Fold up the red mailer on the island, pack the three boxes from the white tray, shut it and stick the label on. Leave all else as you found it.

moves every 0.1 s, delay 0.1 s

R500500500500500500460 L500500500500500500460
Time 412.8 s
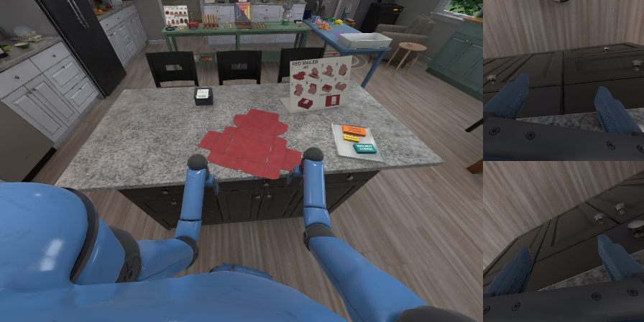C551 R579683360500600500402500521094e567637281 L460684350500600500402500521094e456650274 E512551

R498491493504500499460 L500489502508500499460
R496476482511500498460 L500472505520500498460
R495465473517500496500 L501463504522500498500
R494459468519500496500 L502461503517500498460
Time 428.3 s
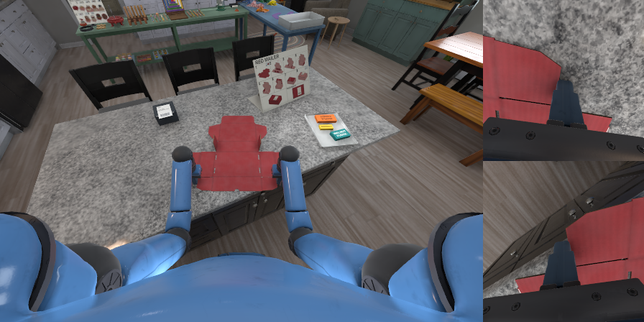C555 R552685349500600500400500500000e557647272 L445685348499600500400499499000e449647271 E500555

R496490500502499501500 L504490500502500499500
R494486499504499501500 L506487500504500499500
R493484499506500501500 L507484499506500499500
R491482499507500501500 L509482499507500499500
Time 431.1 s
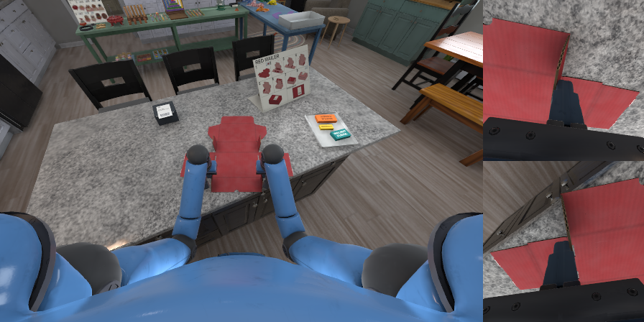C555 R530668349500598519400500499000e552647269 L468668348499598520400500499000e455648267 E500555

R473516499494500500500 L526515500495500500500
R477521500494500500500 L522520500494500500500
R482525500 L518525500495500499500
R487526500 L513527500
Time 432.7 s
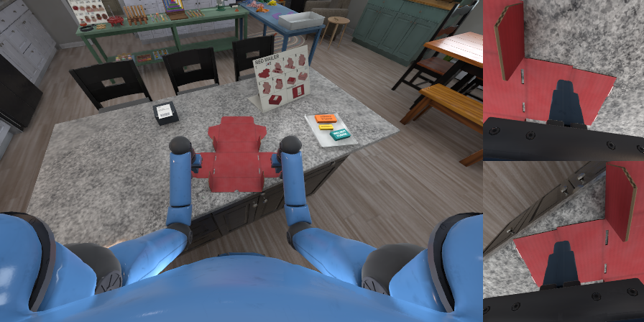C555 R554670360499599512400499499000e557644279 L443671359500599512400500500000e448644279 E500555

R545508524493500500500 L454508524494500500500
R544507523494500500500 L455508523494499501500
R539508522495500499500 L461508521494500501500
R532510520496500499500 L469510520496500501500
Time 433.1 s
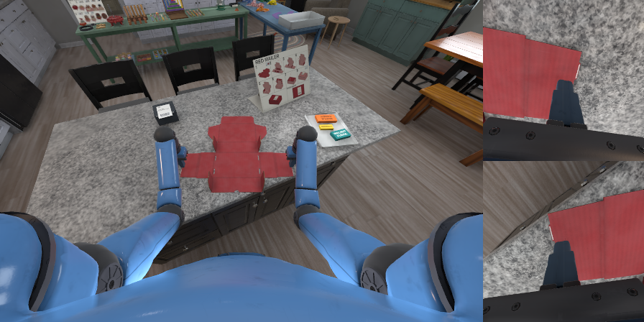C555 R572674369499600504400499499000e563639289 L426674368501600504400501499000e442639289 E500555

R519517520497500499500 L482517520498500501500
R507522519 L493522519499500500500
R502515512 L498515511
L500505503
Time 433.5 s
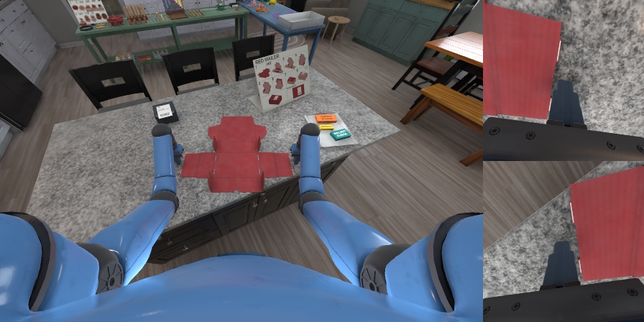C555 R579682377500600499400500499000e567633298 L418682376501600499400501499000e437632298 E500555

R499499499
hold
hold
hold
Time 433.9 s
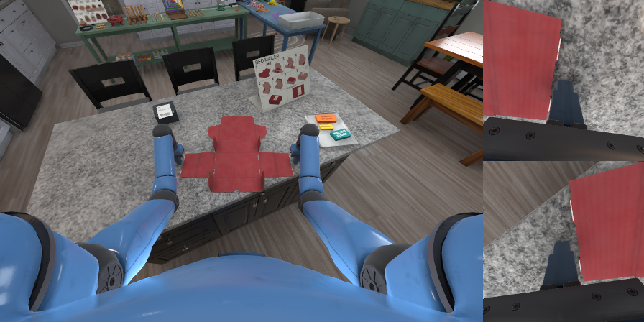C555 R579682378500600500400500499000e567633299 L419682376500600500400500499000e437632299 E500555

R500501501 L500500502
R500501502 L500500502
hold
hold
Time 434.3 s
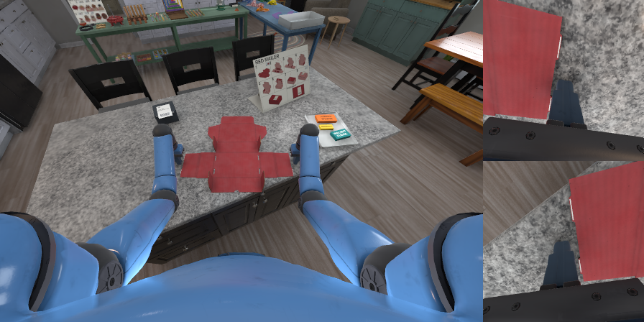C555 R579682378500600500400500499000e567632299 L419682377500600500400500499000e437631299 E500555

hold
R498505496 L500506495
R496510493 L500511492
R494508495 L503508494
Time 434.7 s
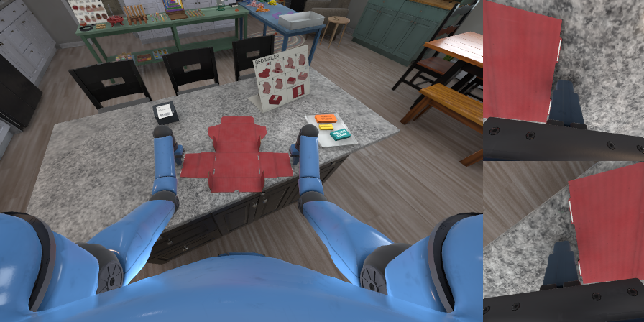C555 R578684377500600500400500499000e567633299 L419684375500600500400500499000e438632299 E500555

R493502498 L506502498
R492501499 L507501499
R494501500 L506501500
R497499500 L504499500
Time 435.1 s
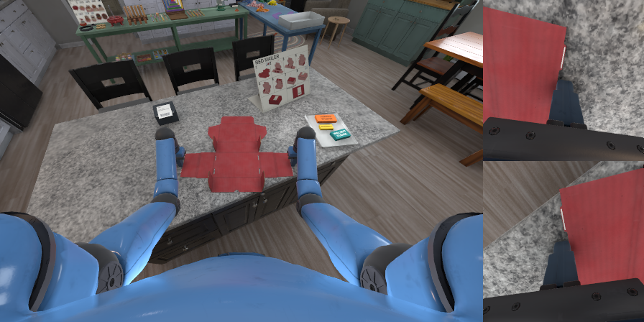C555 R576685376500600500400500499000e565634297 L420685375500600500400500499000e439633297 E500555

R498496500 L504497500
R497493501 L503493500
R497490500 L504490500
R496487500 L505486500
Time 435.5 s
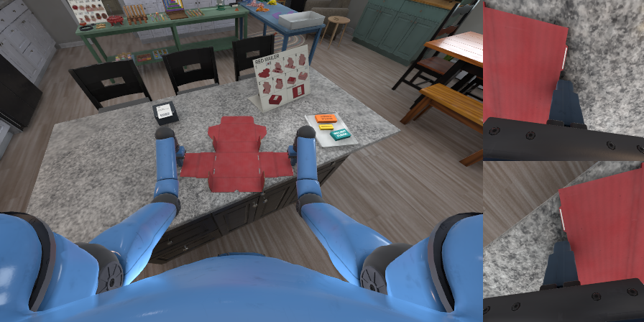C555 R575683376501600500400501499000e565634297 L421683374500600500400500499000e439634297 E500555

R494484500 L506484500500500499500
R491481500 L509481500
R488480500 L512480500
R485480500 L515481501
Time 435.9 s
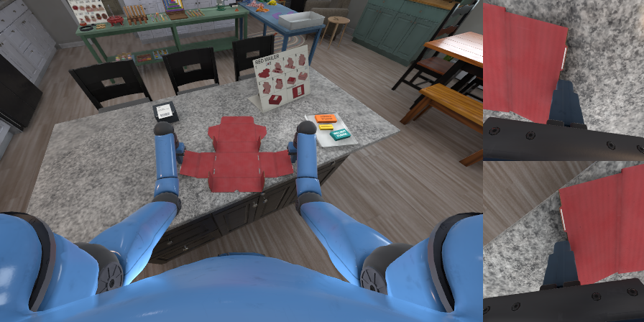C555 R573675376501600500400501499000e565634298 L423675374499600500400499499000e439633298 E500555

R484483500 L516483501
R488490500 L512490501
hold
hold
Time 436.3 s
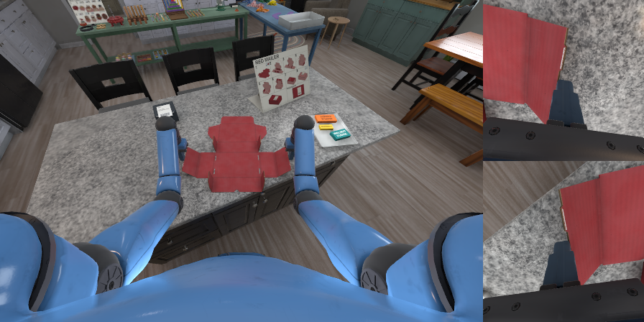C555 R569669376501600500400501499000e563633300 L427669375500600500400500499000e441633299 E500555

hold
R511509501 L490508501
R523517502500499501500 L478516501
R523524502500500503500 L478524501500500498500
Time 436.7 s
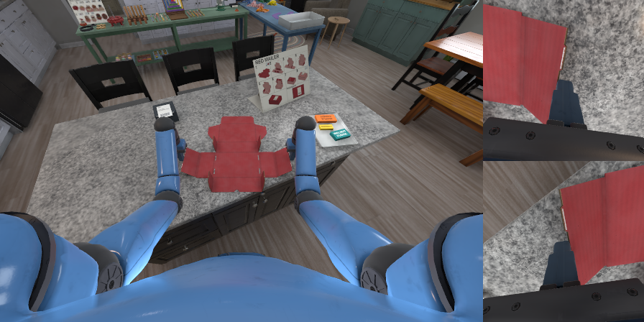C555 R572672376500600500400500499000e564633300 L424672375500600500400500499000e440632299 E500555

R515527501500500504500 L485527501500500496500
R505525500500500504500 L495525500500500495500
R497517499501500505500 L503516499501499495500
R489497499503500510500 L511496499504500491500
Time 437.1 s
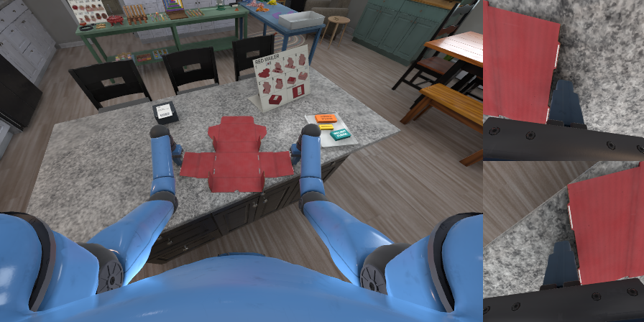C555 R577682377494600500400494499000e567633298 L419683375506600500400506499000e437632298 E500555

R484477499506499514500 L517477500506501487500
R479465499507499514500 L521466500507501486500
R473463499507499513500 L527463499507501487500
R469465500507499512500 L532465500507501488500
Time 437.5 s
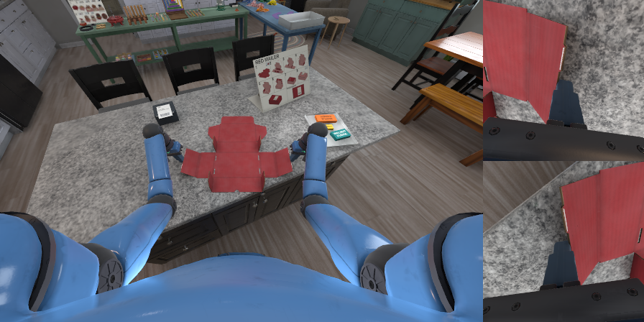C555 R568670377474596510404474496000e569635296 L428670375526596510403526501000e436634295 E500555

R465468500508498511500 L535468501508502489500
R462472500508498509500 L538473501509502490500
R459477500508498508500 L541477500509502492500
R457483500508498506500 L543483500508502495500
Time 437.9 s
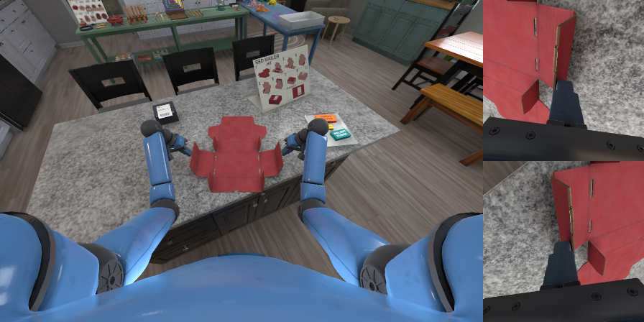C555 R552658377460590520408462490000e565637292 L444658375539589522408538508000e439637291 E500555

R457488499507499504500 L544488500506501497500
R456495499505500502500 L544495501505500498500
R457501500504500501500 L543501501504500499500
R459507500503500500500 L541508500503500499500
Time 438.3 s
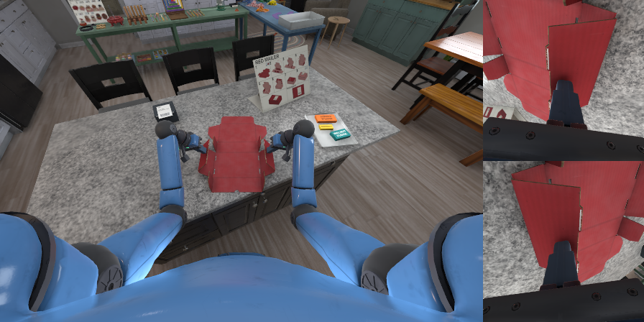C555 R535655377457586527410460486000e560639290 L461655376542586528409540511000e445639289 E500555

R464511500502500500500 L536511500
R478508499 L522508500501500500500
R493503499
R499501500
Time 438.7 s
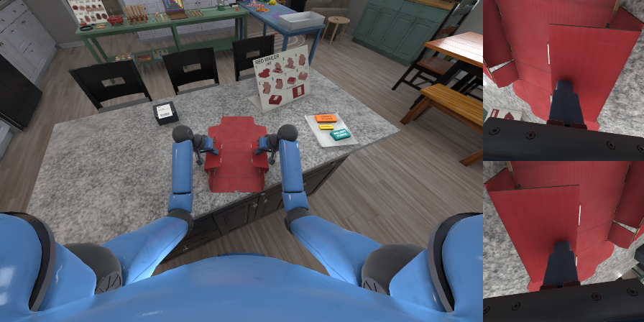C555 R523658376458586529409460485000e555641287 L474658376542586530409540512000e450641286 E500555

hold
hold
R511484499503494494500 L492490500502499503500
R521467499507489487500 L485479499504498507500
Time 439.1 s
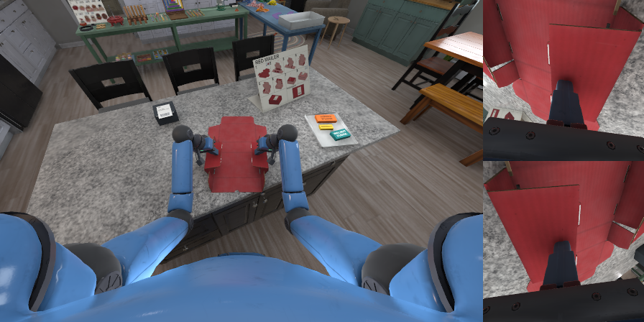C555 R524657376458586529409461484000e555641287 L473658376541586531409539512000e450641285 E500555

R520458499511486482500 L484470497506496509500
R513458499512485480500 L486466496506496510500
R502467500510486482500 L489467496506496509500
R492480501507486485500 L493473495505497507534
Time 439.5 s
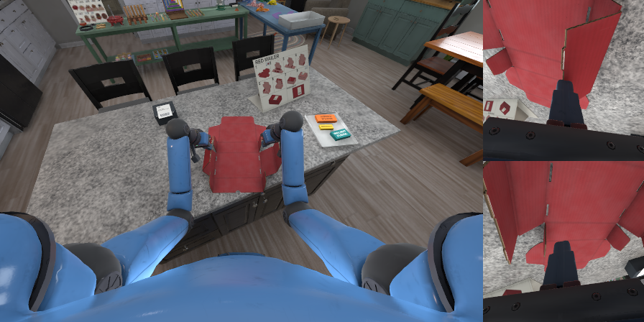C555 R531640376475590536409490461000e553638292 L466644375527587540404526510000e450641286 E500555

R476493503503483486500 L496483491504498506500
R463502504500480485540 L497491487504498505500
R459507505499479484540 L498499480504497504500
R462510504499479485540 L499504473504497504500
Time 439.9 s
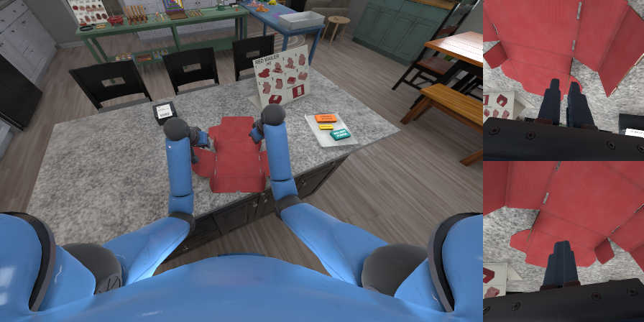C555 R517639377487594533426513434005e542632297 L465638368517586548402516507029e452643282 E500555

R470520503497477487540 L500508465505497505500
R478530503494476489540 L501509460506497505500
R483538504492475489540 L502510462506498505500
R486543504491473490540 L502512469505498504500
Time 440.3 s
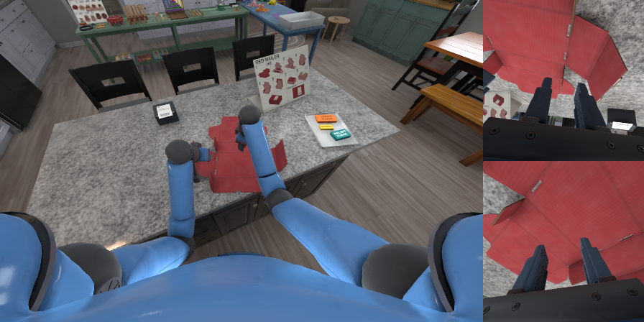C555 R506649379494597524453518413055e537630299 L465641354510583555400509504034e453648268 E500555

R489551503490472492532 L501519476505498503500
R492557502489473494500 L500527481505498503500
R496555501489480497500 L500533482505498503500
R499548500491488499500 L501535481506498502500
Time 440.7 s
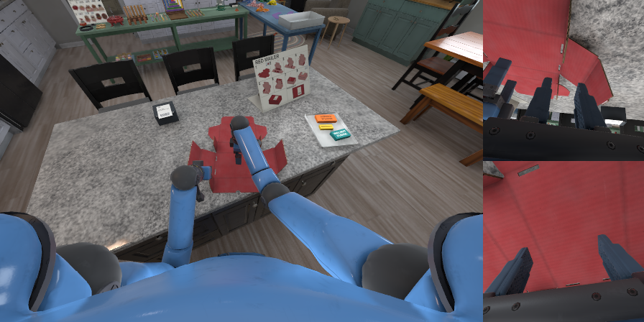C555 R502672380500600506494506400094e534625303 L465651344503579561400503501034e451651246 E500555

R500537499496494500500 L502533482505498502500
R501525499 L502526486504498502500
R501514499 L501514492
L500506498501500500500
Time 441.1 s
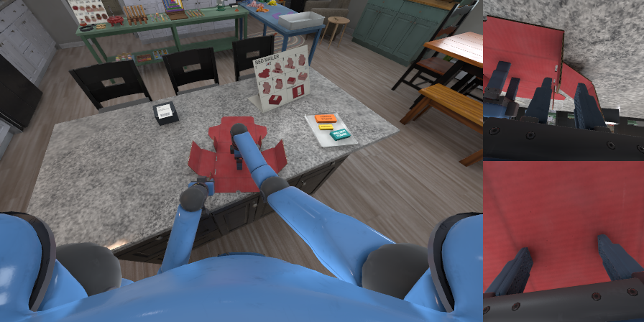C555 R501684382500600500502500400093e532621309 L465664338499574567400500499034e445649227 E500555

hold
hold
hold
hold
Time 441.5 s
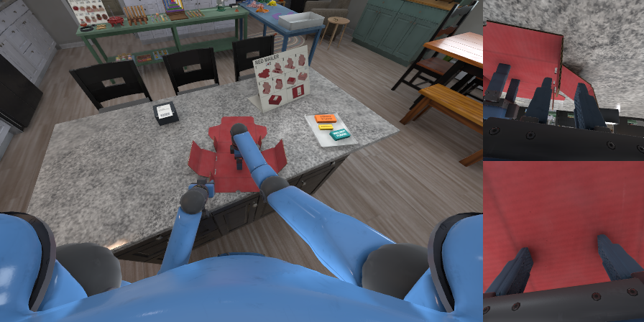C555 R501684381500600500502500400093e532621308 L465664337499574567400500499034e445648226 E500555

L500500504
L499500505
hold
hold
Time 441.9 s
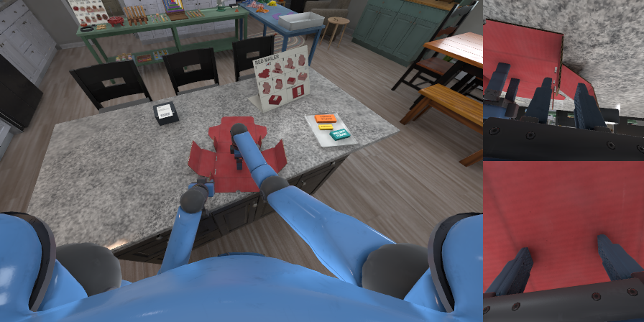C555 R501684381500600500502500400093e532621309 L465664338499574567400500499034e445649227 E500555

L500501503
hold
L501505506
L505515514
L507522521499499500484
L504523521
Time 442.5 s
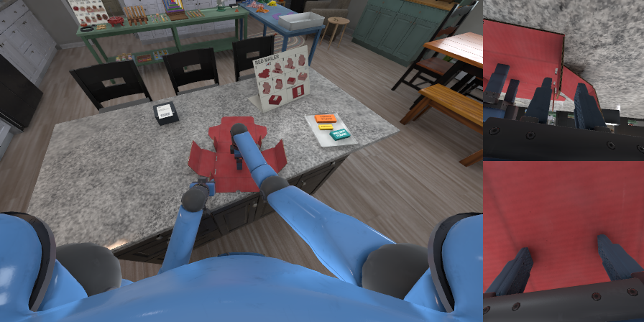C555 R501684382500600500502500400093e532621309 L466667340499574567400500499034e446649229 E500555

L502518517
L501509510
hold
hold
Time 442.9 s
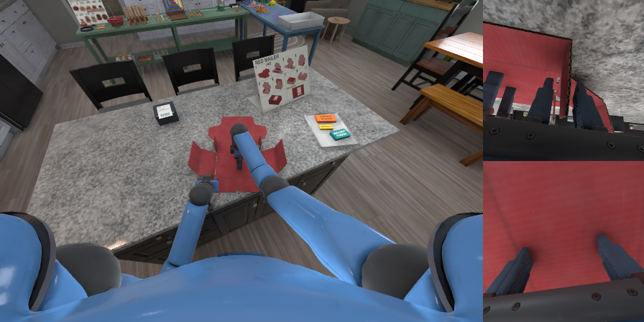C555 R501684381500600500502500400093e532621308 L468674347499574567400500498023e447650233 E500555

L499501502500500500489
hold
hold
L499501502
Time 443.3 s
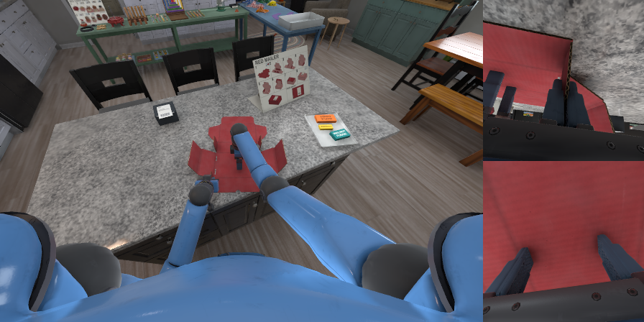C555 R501684381500600500502500400093e532621309 L468674347499574567400501498008e447650233 E500555

L499500505497500501497
L499496512492500501500
L498493519488500500500
L498493525487500500500
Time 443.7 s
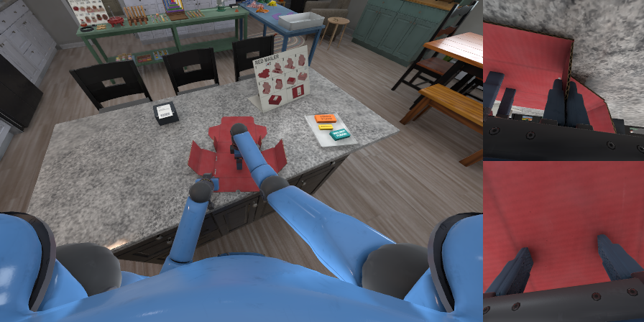C555 R501684382500600500502500400093e532621309 L468673348499578562400500498007e449650238 E500555

L499494527487500500500
R501513498500500500500 L500497527488499500500
L500500528489498500500
L500505527488498500500
